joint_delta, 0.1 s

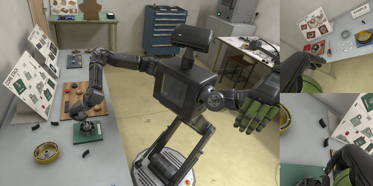R joints 104 34 -111 96 68 -98 112, 529 -241 70, -9 -9 -99, 58 -81 2, 0, tips 17 36 106, 19 55 108, 7 43 71, -10 40 63, -21 39 57. L joints 30 124 17 97 124 -93 15, 282 404 438, 0 0 -100, -100 0 0, 96, tips 15 12 123, 21 -106 124, 4 -106 125, -13 -107 122, -28 -104 102. Torso joints 345. Base. Camera 804 495 774, -57 -60 -56, -76 65 7

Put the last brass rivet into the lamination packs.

R503501498522496487519500t500502499i500498499m500500499r500500500l500500500 L501500500500500500500500 B500500500
